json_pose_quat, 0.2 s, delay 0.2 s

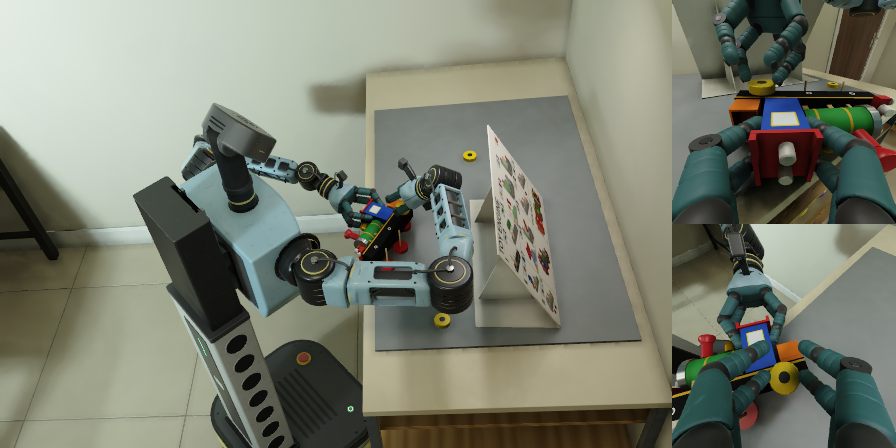R 444 -59 890, -5 70 -71, 100 7 0, 28, tips 19 -22 131, 19 23 131, -19 24 131, -19 -23 131. L 394 -6 826, 25 -95 -19, -97 -26 3, 38, tips 19 27 131, 19 -27 130, -19 -27 131, -19 27 131. Base. Camera -373 -1099 2213, 35 59 -72, 78 -61 -13
{"right": {"position": [0.444, -0.059, 0.890], "rotation": [0.278, -0.631, -0.677, -0.256], "gripper": 0.028, "thumb": [0.019, -0.022, 0.131], "index": [0.019, 0.023, 0.131], "middle": [-0.019, 0.024, 0.131], "ring": [-0.019, -0.023, 0.131]}, "left": {"position": [0.394, -0.006, 0.826], "rotation": [0.396, 0.618, -0.463, 0.497], "gripper": 0.038, "thumb": [0.019, 0.027, 0.131], "index": [0.019, -0.027, 0.130], "middle": [-0.019, -0.027, 0.131], "ring": [-0.019, 0.027, 0.131]}, "base": [0.000, 0.000, 0.000]}

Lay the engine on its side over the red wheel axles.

{"right": {"position": [0.445, -0.060, 0.894], "rotation": [0.276, -0.630, -0.678, -0.259], "gripper": 0.014, "thumb": [0.019, -0.016, 0.131], "index": [0.019, 0.016, 0.131], "middle": [-0.019, 0.016, 0.131], "ring": [-0.019, -0.016, 0.131]}, "left": {"rotation": [0.396, 0.618, -0.462, 0.497], "gripper": 0.023, "thumb": [0.019, 0.017, 0.128], "index": [0.019, -0.009, 0.125], "middle": [-0.019, -0.008, 0.125], "ring": [-0.019, 0.009, 0.126]}}
